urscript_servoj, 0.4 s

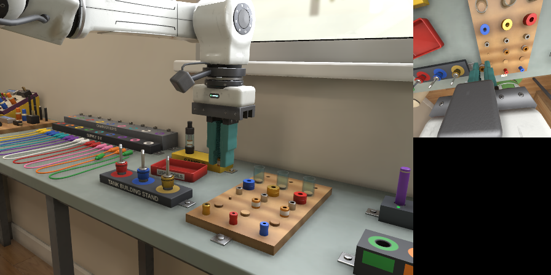R joints -89 55 91 92 -55 -91 -8, 700 245 87, 0 0 -100, 7 -100 0, 13. Torso joints 505. Base. Camera 277 -80 246, 74 63 -23, 65 -76 2
servoj([-1.5480, 0.9553, 1.5927, 1.6130, -0.9535, -1.5814, -0.1386])
rq_move(219)
set_torso([0.505])
set_base([0.000, 0.000, 0.0000])

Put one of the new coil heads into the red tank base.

servoj([-1.6299, 1.0450, 1.5491, 1.4841, -1.0437, -1.5521, 0.0752])
rq_move(229)
set_base([0.000, 0.000, -0.0001])
